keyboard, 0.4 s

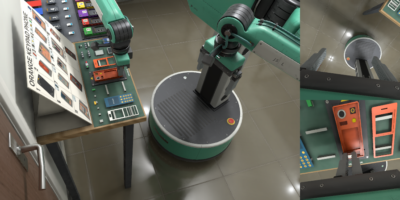R -61 864 768, -1 100 1, -30 -2 95, 9. L 239 642 560, 0 100 0, -61 0 79, 110. Base. Camera 893, 6 81 59, 100 -7 0

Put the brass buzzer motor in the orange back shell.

R> z15
